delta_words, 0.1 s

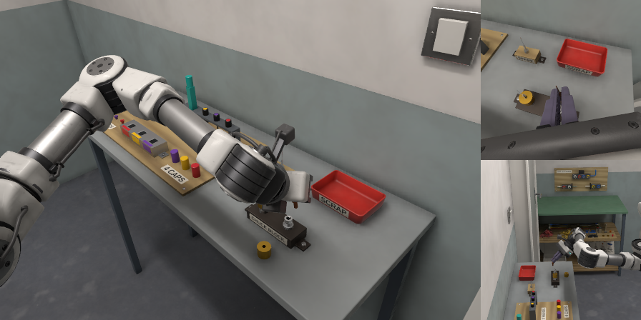R 77 449 530, 38 69 62, 91 -17 -38, 5. Base. Camera 566, -3 57 82, 100 5 0

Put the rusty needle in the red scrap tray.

R right 16 down 4 away 11 tipnear 10 ccw 19 tipright 13 close 5 B500500500
